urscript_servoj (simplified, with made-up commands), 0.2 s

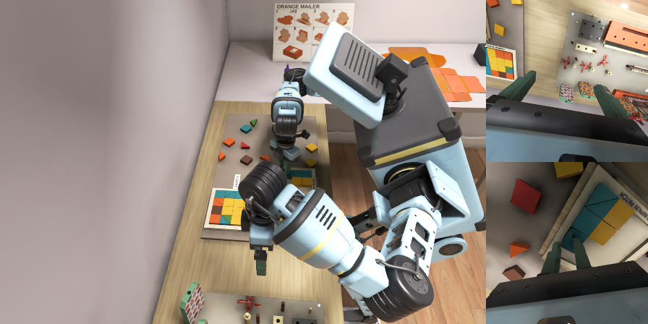R joints 109 29 -83 119 82 -96 44, 408 -79 851, 0 0 -100, -71 71 0, 24. L joints 161 66 -100 93 108 -116 30, 451 435 1124, 0 0 -100, 0 100 0, 110. Torso joints 358. Base. Camera 418 873 1831, 11 -70 -70, -99 -11 -4
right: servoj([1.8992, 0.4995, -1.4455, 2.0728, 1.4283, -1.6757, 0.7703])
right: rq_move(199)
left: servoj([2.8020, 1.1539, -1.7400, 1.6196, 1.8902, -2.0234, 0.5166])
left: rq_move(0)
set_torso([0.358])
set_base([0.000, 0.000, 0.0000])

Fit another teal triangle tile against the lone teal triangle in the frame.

right: servoj([1.8924, 0.5045, -1.4496, 2.0875, 1.4204, -1.6730, 0.7799])
right: rq_move(220)
